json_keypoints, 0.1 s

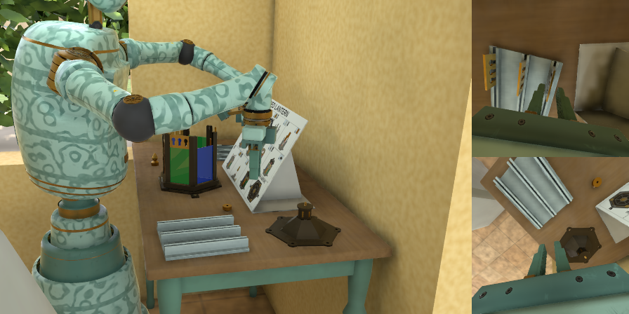R 519 -357 963, 0 0 -100, 26 97 0, 17. L 550 321 853, 0 0 -100, -8 -100 0, 24. Base. Camera 416 -1448 1336, 5 95 -29, 100 -4 2
{"right": {"points": [519.2, -357.5, 1083.0, 514.5, -375.1, 963.0, 524.0, -339.4, 963.1]}, "left": {"points": [549.9, 321.6, 972.7, 548.5, 299.3, 852.8, 552.1, 343.1, 852.7]}, "base": [0.0, 0.0, 0.000]}

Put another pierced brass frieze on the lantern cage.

{"right": {"points": [519.6, -357.4, 1082.8, 514.8, -375.2, 962.8, 524.2, -339.4, 962.8]}, "left": {"points": [549.5, 321.2, 953.2, 548.1, 298.8, 833.2, 551.7, 342.6, 833.1]}}
